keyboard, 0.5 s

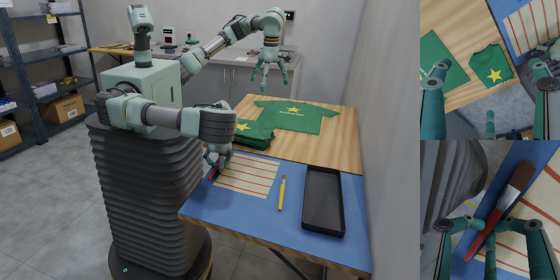R 34 622 914, 0 100 0, 92 0 -40, 15, tips 0 -18 132, 11 8 131, -12 8 131. L 237 336 1120, 0 100 0, -38 0 -93, 142, tips 0 82 147, 71 -41 147, -71 -41 147. Base. Camera 628, 0 48 88, 100 0 0

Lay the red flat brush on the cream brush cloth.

R> d55 r24 s18 x15
